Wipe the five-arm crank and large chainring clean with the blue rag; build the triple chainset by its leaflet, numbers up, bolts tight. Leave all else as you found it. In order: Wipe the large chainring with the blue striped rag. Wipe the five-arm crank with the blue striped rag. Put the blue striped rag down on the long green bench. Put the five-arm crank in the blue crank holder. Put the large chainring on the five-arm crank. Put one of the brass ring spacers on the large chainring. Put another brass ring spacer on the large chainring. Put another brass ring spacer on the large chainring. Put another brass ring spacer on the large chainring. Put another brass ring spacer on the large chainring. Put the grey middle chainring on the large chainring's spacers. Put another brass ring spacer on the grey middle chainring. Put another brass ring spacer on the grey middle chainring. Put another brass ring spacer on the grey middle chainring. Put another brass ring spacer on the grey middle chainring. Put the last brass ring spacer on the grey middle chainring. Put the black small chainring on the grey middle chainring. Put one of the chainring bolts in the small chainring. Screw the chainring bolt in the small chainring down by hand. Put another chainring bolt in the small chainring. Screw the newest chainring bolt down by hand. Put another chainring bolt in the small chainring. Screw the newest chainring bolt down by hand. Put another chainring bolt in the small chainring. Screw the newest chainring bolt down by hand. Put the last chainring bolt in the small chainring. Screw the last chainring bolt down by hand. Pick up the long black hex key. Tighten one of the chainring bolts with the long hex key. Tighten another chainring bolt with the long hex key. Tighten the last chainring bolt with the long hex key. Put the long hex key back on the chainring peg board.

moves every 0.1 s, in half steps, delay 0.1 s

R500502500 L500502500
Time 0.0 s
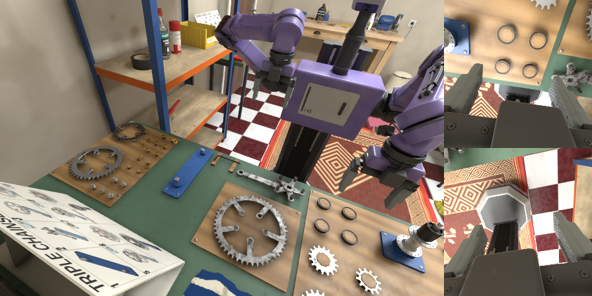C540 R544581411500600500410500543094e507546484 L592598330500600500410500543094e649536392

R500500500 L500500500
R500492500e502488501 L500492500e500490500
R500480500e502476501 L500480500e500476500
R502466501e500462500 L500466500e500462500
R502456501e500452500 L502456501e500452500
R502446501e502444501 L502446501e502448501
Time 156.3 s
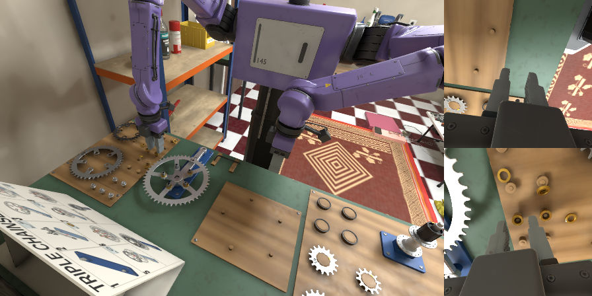C540 R447628395500600500410500543029e461494421 L545607360500600500543500591024e621513342

R503500499
R503502497
R502514496
R504524495
R503528497
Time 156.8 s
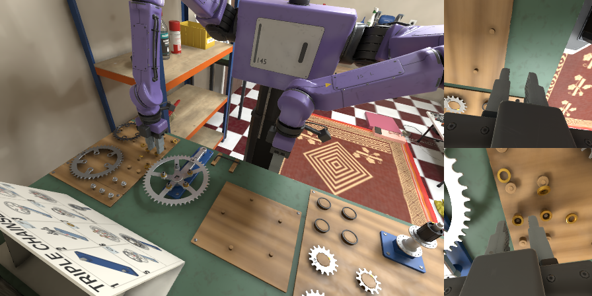C540 R447629395500600500410500543029e461494421 L545607360500600500543500590024e621513342

R503524499
R503514499
R503508499
hold
hold
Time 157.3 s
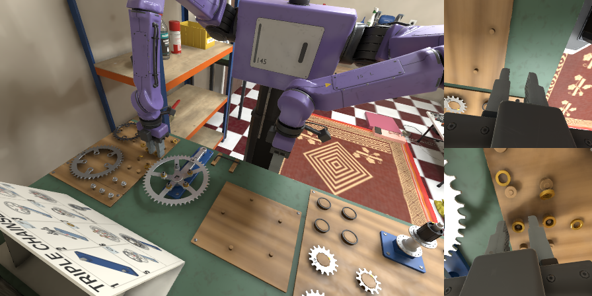C540 R447633395500600500410500543029e461498419 L545607360500600500543500590024e621513342

R503500499500500500471
hold
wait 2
R503498499
R503482499
R503460497
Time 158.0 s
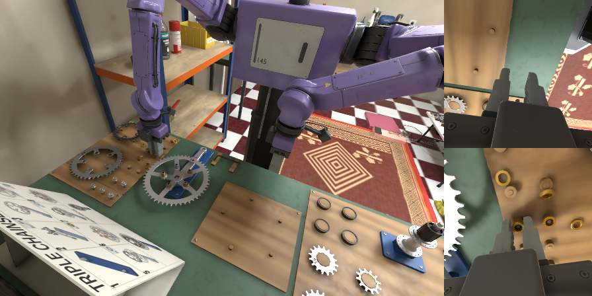C540 R447633395500600500410500543017e460498419 L545607360500600500543500590024e621513342

R512438488
R526430474e503456538
R555444447e519470512
R578466424e531490483
R590488410e539508460
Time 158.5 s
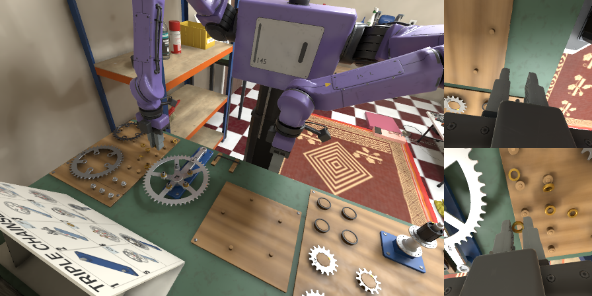C540 R450621392500600500410500543017e465489423 L545607360500600500543500590024e621513342

R589498409e537516459
R577504422e526520465
R560506441e515520476
R539506464e498514488
hold
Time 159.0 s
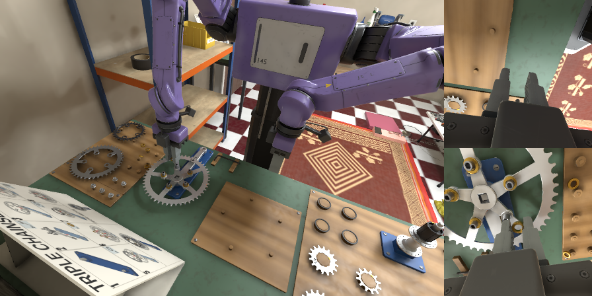C540 R467620374500600500410500543017e476491413 L545607360500600500543500591024e621513342

hold
hold
hold
R500508500
R498516499
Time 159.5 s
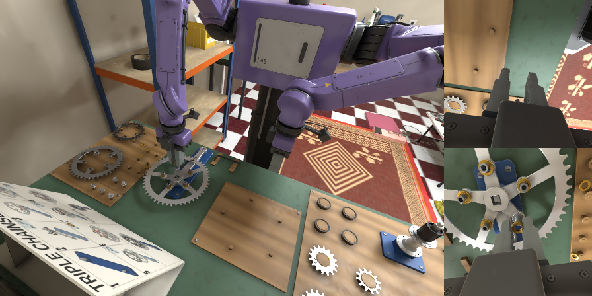C540 R469620372500600500410500543017e477492412 L545607360500600500543500590024e621513342

R498522499
R501522498
R503522499
R503520499499500502500
R501514498
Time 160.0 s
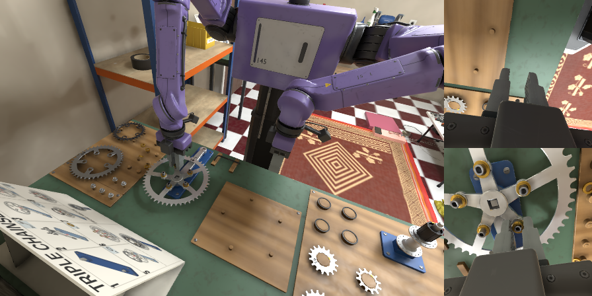C540 R469625373500600500410500543017e477494410 L545607360500600500543500590024e621513342

R501508498499500502510
R501502498500500500508
hold
R503500499
R503498499
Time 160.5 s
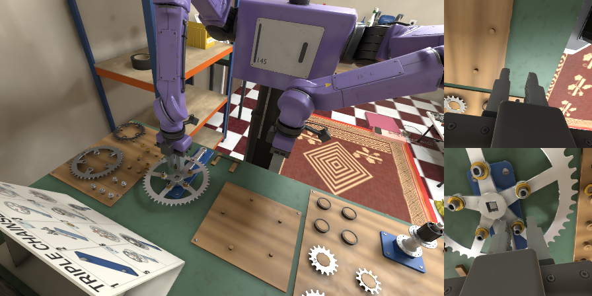C540 R469626373500600500410500543025e477496409 L545607360500600500543500590024e621513342

R496482500
R481464503500498500500
R447462512500486500500
R415476520500472500511
R385492529500460500500
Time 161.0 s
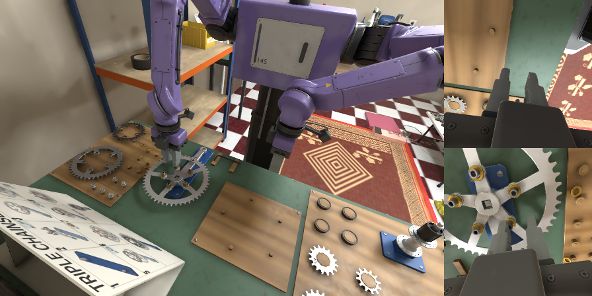C540 R464620374500600500408500539025e475492412 L545607360499600500543500590024e621513342

R369500531500454500500
R362502533500450500500
R363502535501450503500
R368500535501450503500
R373504533501454503500e412556580
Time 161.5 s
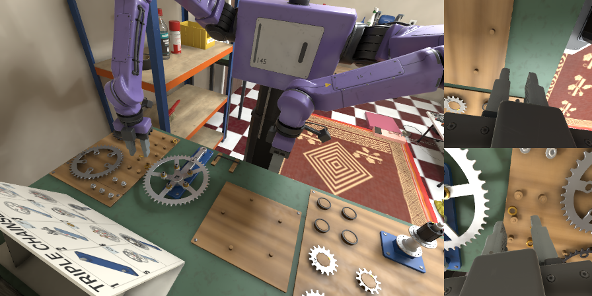C540 R435620381500600499400500505036e455496426 L545607360500600500543500590024e621513342

R396516525500462500500
R422528519500474500500
R459524511499486502500
R484512502
R501502498499498502500
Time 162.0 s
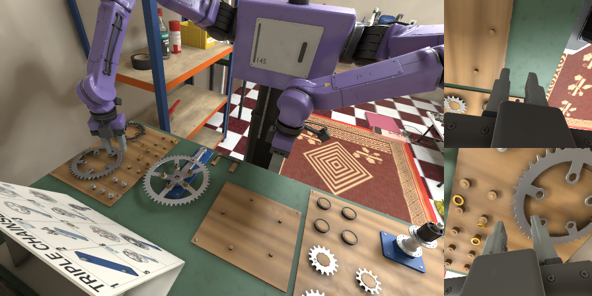C540 R416623386501600500402500482036e443505436 L544607360500600500543500590024e621513342

hold
hold
R503522499
R503540497502500501500
R503550497
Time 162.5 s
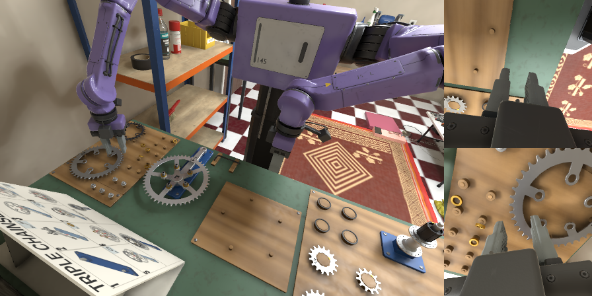C540 R416625386500600499402500482036e443506436 L545607360500600500543500590024e621513342

R504546495
R503536497
R503528499
R502516501
R504508500500500500464
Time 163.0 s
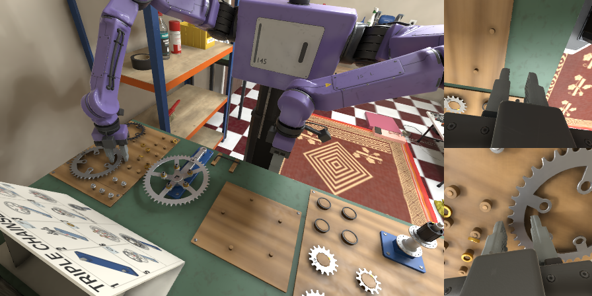C540 R417633385500600500402500481036e442512432 L545607360500600500543500590024e621513342

hold
hold
hold
R503498499
R502482501
R503460499500502500500
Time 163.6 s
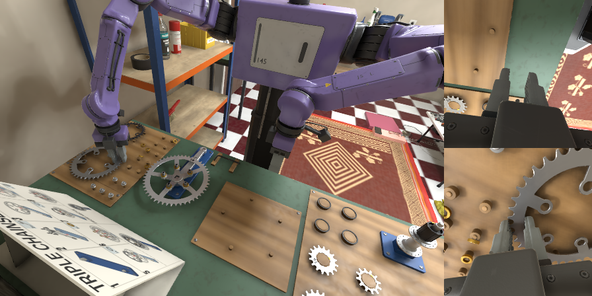C540 R417634385500600500402500481020e442513432 L545607360500600500543500590024e621513342

R506432496500516500500
R515418491500534500500
R535422478500548500500
R558440462500558500500
R577466446502560501500
